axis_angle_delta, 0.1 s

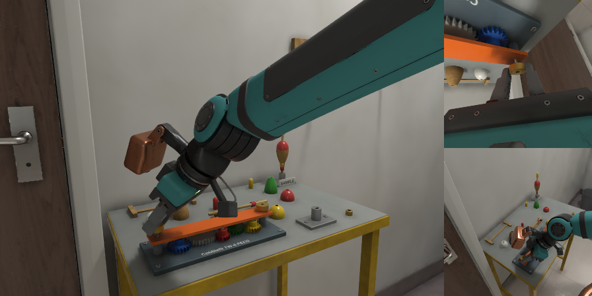R 397 441 69, 19 60 -78, -95 31 0, 27. Camera -78 287 289, 98 7 -17, 6 -100 -2

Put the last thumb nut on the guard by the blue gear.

position: 0.1 0.1 -0.2; gripper: 0.1
